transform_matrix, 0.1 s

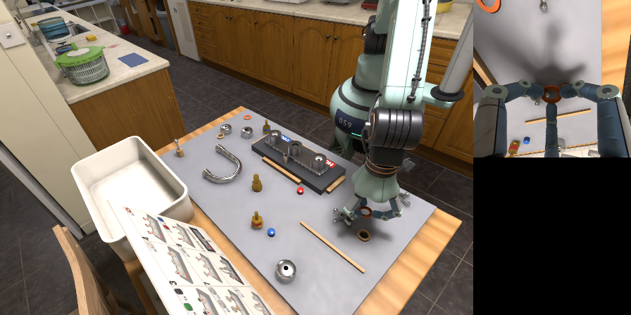R 462 268 921, 1 1 -100, 71 71 1, 27, tips 0 -22 132, 18 11 132, -18 10 132. Base. Camera 896 406 1472, -41 -63 -66, -77 62 -12
matrix: -0.707 0.707 0.008 0.462 0.707 0.707 0.009 0.268 0.000 0.012 -1.000 0.921; gripper: 0.027; thumb: 0.000 -0.022 0.132; index: 0.018 0.011 0.132; middle: -0.018 0.010 0.132
base: 0.000 0.000 0.000

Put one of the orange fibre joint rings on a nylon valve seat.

matrix: -0.754 0.656 0.002 0.447 0.656 0.754 0.002 0.221 0.000 0.003 -1.000 0.933; gripper: 0.012; thumb: 0.000 -0.021 0.131; index: 0.014 0.009 0.130; middle: -0.014 0.007 0.130
